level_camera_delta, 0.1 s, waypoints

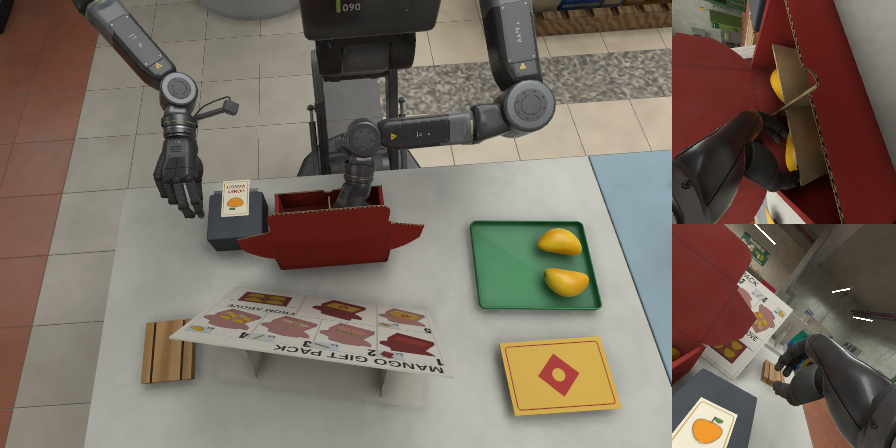R -298 732 360, 4 82 -57, 6 -57 -82, 13, tips 15 33 124, 24 61 126, 6 61 125, -10 41 66, -21 39 60. L 31 842 335, 45 76 -46, 79 -11 60, 54, tips 15 -12 125, 23 -81 125, 7 -81 126, -10 -40 63, -22 -40 58. Base. Camera 894, -3 92 40, 100 3 0

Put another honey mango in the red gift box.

R500500500501500500501t500500500i500500500m500500500r500500500l500500500 L500490500500500500499t500500500i500499500m500500500r500500501l500500501 B500500500
